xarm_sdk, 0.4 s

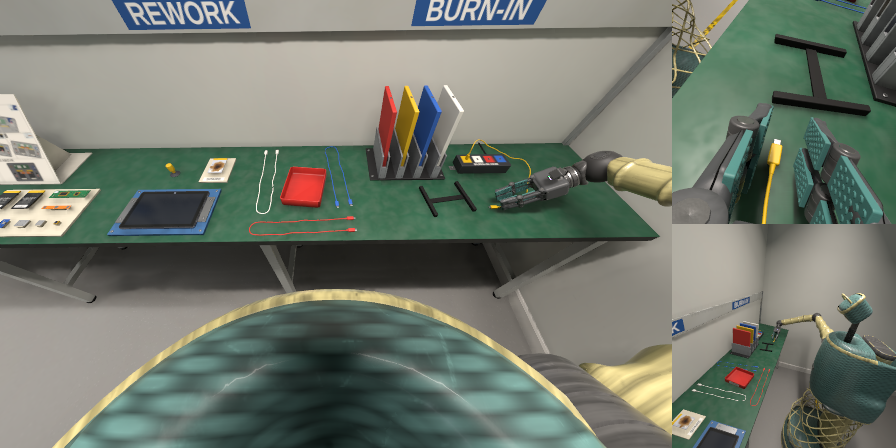R 624 -570 47, 2 81 -58, 100 -2 0, 32. Base. Camera 123 -12 609, 58 0 -81, 0 -100 -1
arm.set_servo_cartesian([624.2, -570.4, 47.4, -179.6, -54.4, 88.2])
arm.set_gripper_position(243)
base.move(0.0, 0.0, 0.0)

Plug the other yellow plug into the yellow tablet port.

arm.set_servo_cartesian([623.9, -568.4, 41.4, -179.6, -54.0, 88.9])
arm.set_gripper_position(149)
